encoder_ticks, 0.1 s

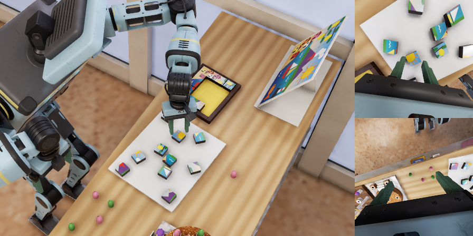R joints 152 58 -91 127 -59 101 -109, 357 -244 223, 0 0 -100, 0 100 0, 110. L joints 133 48 -105 112 -87 72 20, 504 196 57, 14 -13 -98, -68 -73 0, 43. Torso joints 380. Base. Camera 1023 -700 1579, -29 50 -81, 82 57 5
3780,2710,1010,3493,1372,3193,813,110,3557,2595,852,3325,1056,2864,2281,43,380,0,0,2048

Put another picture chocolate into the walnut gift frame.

3788,2709,1016,3489,1379,3199,814,110,3580,2580,836,3303,1096,2875,2161,43,375,0,0,2048
